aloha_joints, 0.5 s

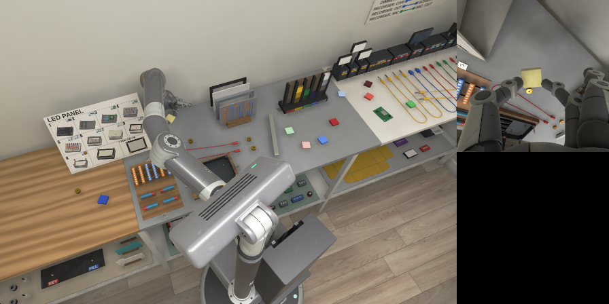R joints -22 72 -66 55 26 93 22, 786 -82 134, 1 -14 -99, 25 -96 13, 36, tips 0 -32 176, 30 104 172, 0 27 178, -30 109 169. Torso joints 794. Base. Camera -167 292 1334, 43 -33 -84, -61 -79 0
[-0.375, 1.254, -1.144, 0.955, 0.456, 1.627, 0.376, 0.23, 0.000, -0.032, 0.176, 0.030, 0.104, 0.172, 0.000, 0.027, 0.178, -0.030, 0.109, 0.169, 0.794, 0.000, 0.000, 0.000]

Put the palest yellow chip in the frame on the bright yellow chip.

[-0.572, 1.125, -1.275, 1.296, 0.337, 1.370, 0.128, 0.14, 0.000, -0.026, 0.175, 0.030, 0.104, 0.172, 0.000, 0.020, 0.176, -0.030, 0.111, 0.168, 0.793, 0.000, 0.000, 0.000]
